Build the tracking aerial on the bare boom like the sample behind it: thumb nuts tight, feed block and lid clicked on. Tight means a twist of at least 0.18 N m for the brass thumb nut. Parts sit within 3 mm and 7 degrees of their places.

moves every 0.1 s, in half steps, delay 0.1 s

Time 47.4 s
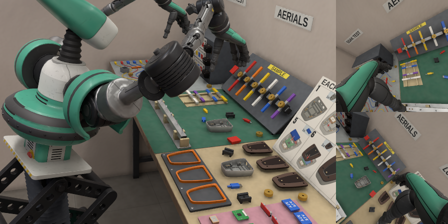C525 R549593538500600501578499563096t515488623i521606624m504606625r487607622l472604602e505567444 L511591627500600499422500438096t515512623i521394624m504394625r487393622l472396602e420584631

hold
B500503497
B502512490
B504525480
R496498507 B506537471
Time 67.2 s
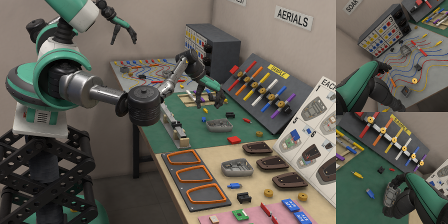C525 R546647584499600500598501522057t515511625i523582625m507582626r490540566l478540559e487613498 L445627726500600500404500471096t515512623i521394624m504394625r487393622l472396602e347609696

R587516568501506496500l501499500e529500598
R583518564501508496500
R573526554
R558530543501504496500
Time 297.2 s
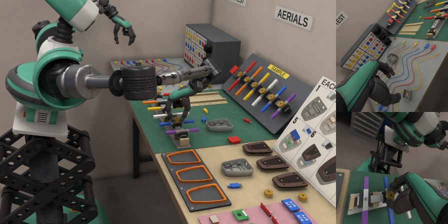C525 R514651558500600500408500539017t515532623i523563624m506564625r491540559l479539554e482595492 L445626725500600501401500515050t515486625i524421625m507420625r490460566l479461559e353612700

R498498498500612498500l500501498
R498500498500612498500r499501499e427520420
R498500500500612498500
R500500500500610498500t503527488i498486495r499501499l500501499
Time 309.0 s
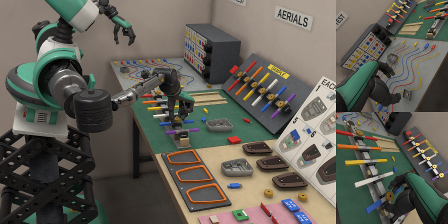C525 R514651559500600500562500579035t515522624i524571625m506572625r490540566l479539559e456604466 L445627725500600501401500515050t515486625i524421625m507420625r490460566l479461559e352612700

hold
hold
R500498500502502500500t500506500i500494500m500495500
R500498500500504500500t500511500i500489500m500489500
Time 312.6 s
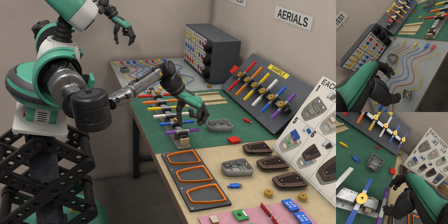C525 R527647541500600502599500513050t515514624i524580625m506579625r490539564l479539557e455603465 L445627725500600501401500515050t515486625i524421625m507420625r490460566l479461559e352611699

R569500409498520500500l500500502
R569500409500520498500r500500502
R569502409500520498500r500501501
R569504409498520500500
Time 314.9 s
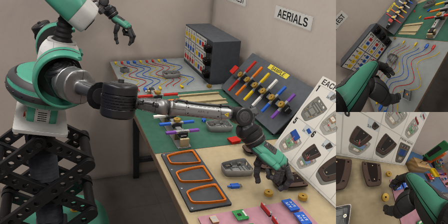C525 R579658472501600500593499463049t515515625i524579626m506579625r490540566l478539560e471601477 L445627725500600501401500515050t515486625i524421625m507420625r490460566l479461559e352611699

hold
R498502500i500499500
R498510498t500505500i500495500m500495500
R498520498i500495500
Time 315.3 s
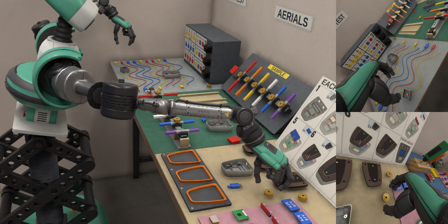C525 R579658473501600500593499463049t515515625i524579626m506579625r490540566l478539560e471601477 L445627725500600501401500515050t515486625i524421625m507420625r490460566l479461559e352611699

R500526498t500505500i500494500m500495500
R500528498500498500500t500504500i500494500m500495500
R500522500t500504500i500494500m500495500
R500516500t500504500i500494500m500495500
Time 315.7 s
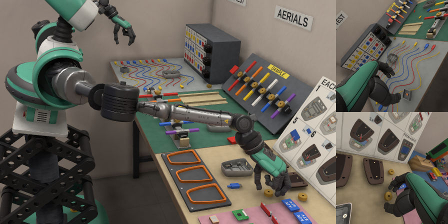C525 R579664472501600500593499463035t515521625i524571626m506572625r490540566l478539560e472602478 L445627725500600501401500515050t515486625i524421625m507420625r490460566l479461559e352611699

R500510500t500505500i500494500m500495500
Rt500505500i500493500m500495500
Rt500505500i500493500m500495500
Rt500505499i500493499m500495500
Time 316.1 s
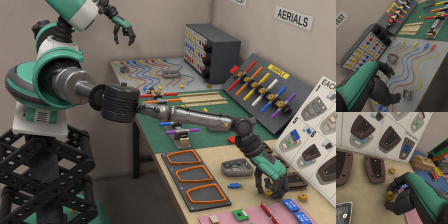C525 R580666472501600500593499463023t515526625i524563626m506565625r490540566l478539560e472603478 L445627725500600501401500515050t515486625i524421625m507420625r490460566l479461559e352611699

Rt500501500i500498499m500495500
R500500500m500495500
Rt501508498i499495499m500498499l501500499
Rt501516496i499491498m500496498r500500497l501500497
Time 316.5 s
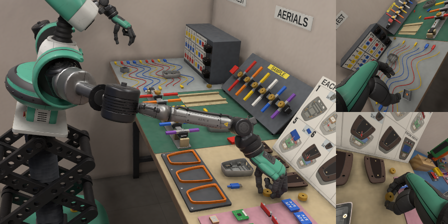C525 R580665472501600500593499463020t515526625i524561625m506561626r490540566l478539560e472603478 L445627725500600501401500515050t515486625i524421625m507420625r490460566l479461559e352611699

R498498500t501517495m500496497
R498482500i498491497m500494497r500500497l501500497
R495462503m500493497r500500497l501500498
R482448522500492500500i498491497l500500498
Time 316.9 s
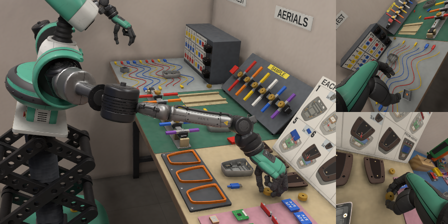C525 R579663472501600500593499463017t515529624i524560626m506562625r490540562l479539556e472603478 L445627725500600501401500515050t515486625i524421625m507420625r490460566l479461559e352611699

R465444543500484500500t502515496r500500497l500500498
R448452561500474500500t502516496r500500497l500500498e452494460
R438462573502464502500t502518495i498490497m500492497l500501498e448504459
R431470580502460502500t502520494i498489496m499491496r500501498l500501498e449512464
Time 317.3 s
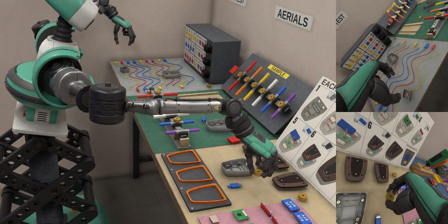C525 R571653482501600500597499477017t515529624i524560626m506562625r491540559l479539554e464601471 L445626725500600501401500515050t515486625i524421625m507420625r490460566l479461559e352611699

R431478582500460502500t503521494i498488496m499490496e454518471
R431480582500460500500r499501498l500501499
R429486582502460502500r499501499l500501499
R429486582502460502500
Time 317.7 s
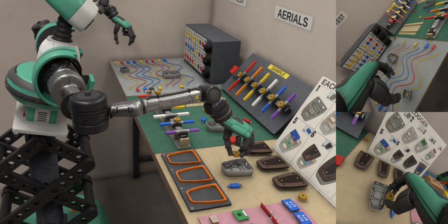C525 R556648499501600500600499505016t515529624i525559626m506562625r490541557l478541552e454604465 L445627725500600501401500515050t515486625i524421625m507420625r490460566l479461559e352611699

R431486582502460502500
R430490584502460502500r500501499
R428492584502460502500
R428494584502460502500
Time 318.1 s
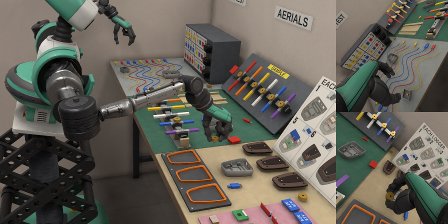C525 R542646517501600500594499534016t515529624i525559626m506562625r490542556l478541551e448607462 L445627725500600501401500515050t515486625i524421625m507420625r490460566l479461559e352611699

R429494582502460502500
R431496580500460502500
R435498577500464500500
R445502566502476500500
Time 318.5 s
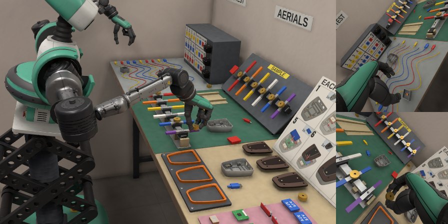C525 R527644534500600500581500559016t515529624i525559626m506561625r490542556l478541551e447608461 L445627725500600501401500515050t515486625i524421625m507420625r490460566l479461559e352611699

R456506550502486502500t503518495i497490497m500492497r500501499
R475512529t503520494i497489496m500491496
R490516511t503515496i497491497m500494498
R498512502l500501500
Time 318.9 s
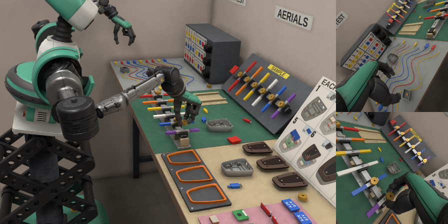C525 R519646543500600500575500566017t515529625i524559626m506562625r490543556l478541551e447608462 L445627725500600501401500515050t515486625i524421625m507420625r490460566l479461559e352611699

hold
Rt502515496m500494497
hold
hold
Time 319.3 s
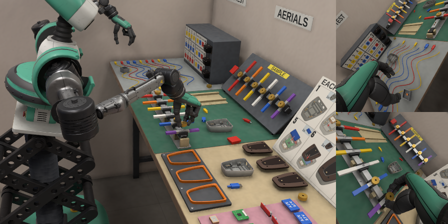C525 R519647543500600500575500566017t516528625i523560626m506561625r490543555l478542551e447608462 L445627725500600501401500515050t515486625i524421625m507420625r490460566l479461559e352611699

Rt501516495
hold
R500498498
hold
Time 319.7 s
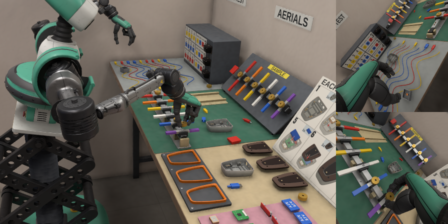C525 R519647543500600500575500566017t515528624i523560626m506562625r490543555l478542551e447608462 L445627725500600501401500515050t515486625i524421625m507420625r490460566l479461559e352611699

hold
hold
R500502500502500500500
R498504498506502501500
R496506497508502503500
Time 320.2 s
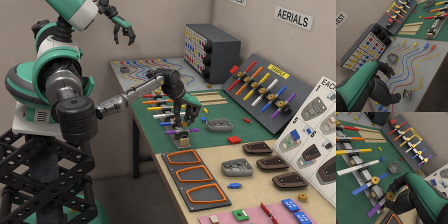C525 R519648543499600501575500566017t515529624i523560626m506562625r490543555l478542551e447608461 L445627725500600501401500515050t515486625i524421625m507420625r490460566l479461559e352611699

R498506498
R500508500
R500506500
R500504500
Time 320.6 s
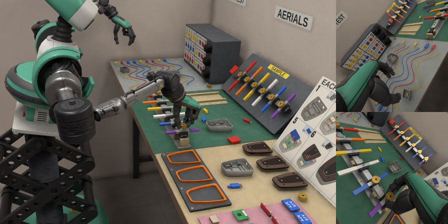C525 R519649543498600504576499565017t515529624i523560626m506562625r490543555l478542551e446609461 L445627725500600501401500515050t515486625i524421625m507420625r490460566l479461559e352611699

R498504500
R498506500
R500506500
R500504500
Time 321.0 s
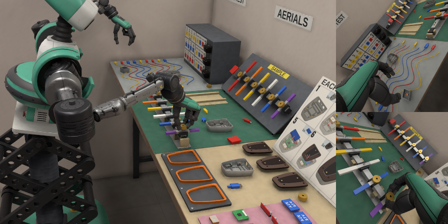C525 R519650542498600504576499565017t515529624i523560626m506562625r490543555l478542551e446609461 L445627725500600501401500515050t515486625i524421625m507420625r490460566l479461559e352611699

Rt502517495i499490496m500493497
hold
hold
Ri498491497
R500500500498502500500
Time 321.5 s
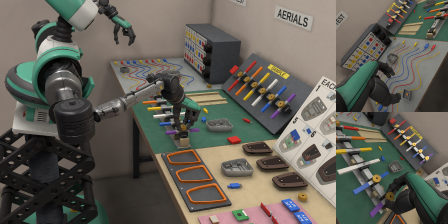C525 R519651542498600504576499565017t515528624i525559625m506561625r490543555l478542551e445609461 L445627725500600501401500515050t515486625i524421625m507420625r490460566l479461559e352611699

R500500502496516497500
R500502502492536497500
R500502502494566499500t502519495i498490497
R500502500498590500500t503521493i497489496m500491497
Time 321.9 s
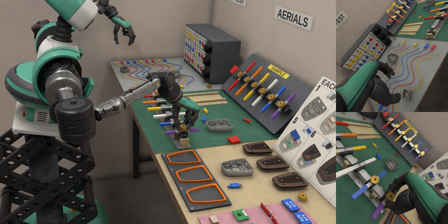C525 R519651542500600501587500550017t514529624i524559626m506562625r490543555l478542551e446608461 L445627725500600501401500515050t515486625i524421625m507420625r490460566l479461559e352611699

R500502498498604500500
R500502498498608500500t505521493
R502502498498610500500i498489496e592460559
R500502498498610500500
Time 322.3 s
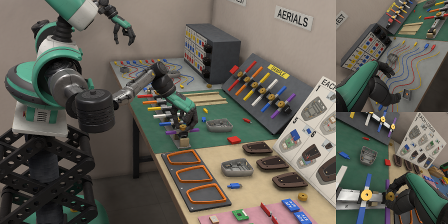C525 R519651542500600501597500478017t514529624i524559626m506562625r490543555l478542551e458604467 L445627725500600501401500515050t515486625i524421625m507420625r490460566l479461559e352611699

R500500498498610502500e587462580
R500502498498606502500
R500500500498570502500
hold
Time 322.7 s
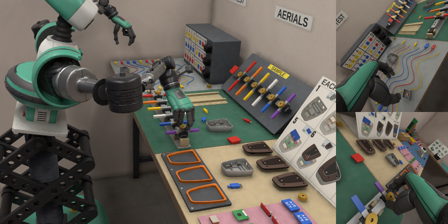C525 R519651542501600501555500417016t514529624i524559626m506562625r490543555l478542551e475597481 L445627725500600501401500515050t515486625i524421625m507420625r490460566l479461559e352611699

R500500498500506500500
Rt504516496i498492497m499493497
Rt504515496
R500502500500498502500t503513497i499494498m500495498
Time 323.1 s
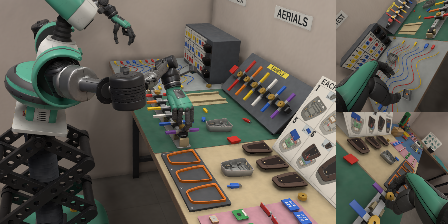C525 R519651542501600500550500414017t515528624i524559626m506562625r490543555l478542551e477597484 L445627725500600501401500515050t515486625i524421625m507420625r490460566l479461559e352611699

R498502502500496502500t501505499i500497499m501498499
R495502503500490500500t499500500i500501500m501500500
R495500503500466500500t500499500m500501500
R495500503502440500500t500498500i499501500m500501500
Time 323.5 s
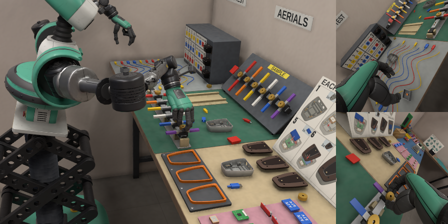C525 R519651542501600500556500417019t515528625i525561626m507563625r490543555l478542551e476597484 L445627725500600501401500515050t515486625i524421625m507420625r490460566l479461559e352611699

R496498499502416500500t500498500i500501500m500502500e441512438
R498498500502396500500t500495500i500505500m500505500r500499501l500500501
R498500500500386500500t500494500i499510499m500508500r500498504l501498503
R498498498500384498500t500497500i499510499m500506500r500497505l501497504
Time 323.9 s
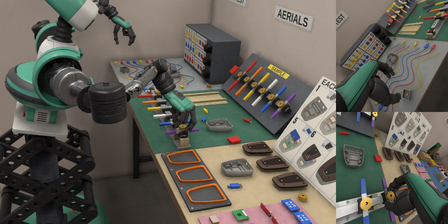C525 R518651543500600501595501468027t515524625i524565626m507567625r490542556l478542551e465600472 L445627725500600501401500515050t515486625i524421625m507420625r490460566l479461559e352611699

R498498498502388498500i500505500r500499506l500499503
R500498498502392500500l500500502
R500500498502396500500i500498500r500500502l500500502
R502498498502398498500r500500502
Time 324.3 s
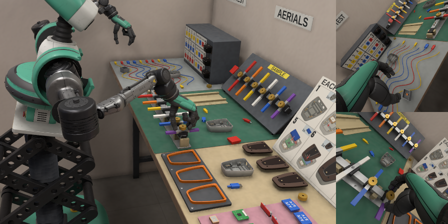C525 R518651542500600499588501547035t515522625i524572626m507571626r490541563l478540555e448608462 L445627725500600501401500515050t515486625i524421625m507420625r490460566l479461559e352611699

R502498498504398499500r500500502l500500502
R502498498504398501500r500500502
R502498498502396500500r500500502l500500502
R502500498500390500500e570474533
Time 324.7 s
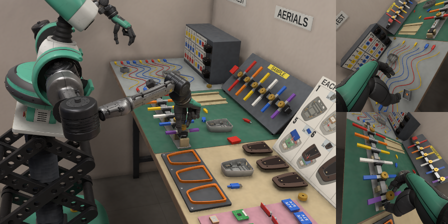C525 R518651542500600500533500594035t515522625i524571625m507571626r490541565l478540558e449608462 L445627725500600501401500515050t515486625i524421625m507420625r490460566l479461559e352611699

R504500501500386500500l501500501
R504498501500384500500e588466560
R502500502500384500500l501499501
R502498502500384500500
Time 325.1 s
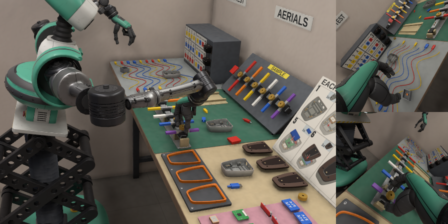C525 R519651542501600500453500588035t515522625i524571625m507572626r490541566l479540559e464602471 L445627725500600501401500515050t515486625i524421625m507420625r490460566l479461559e352611699

R500500502500384500500e571486576
R500502500498384500500
R500502500498384500500e550486570
R500502502498384500500
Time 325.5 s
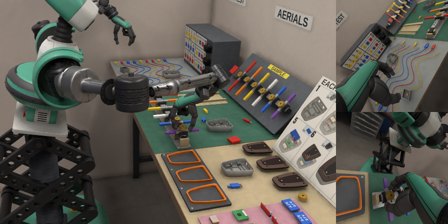C525 R519651542501600501403500523035t515522625i524571625m507572626r490541566l479539560e479599486 L445627725500600501401500515050t515486625i524421625m507420625r490460566l479461559e352611699

R500498500498398500500e525478548
R500500500496440499500
hold
R500502498
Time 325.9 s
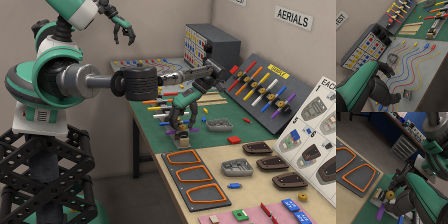C525 R519651543500600500406500465035t515522625i524571625m507572626r490541566l479539560e484595496 L445627725500600501401500515050t515486625i524421625m507420625r490460566l479461559e352611699

R500500498500500500500
hold
hold
hold
R500498500500504500500t500502500i500499500m500498500
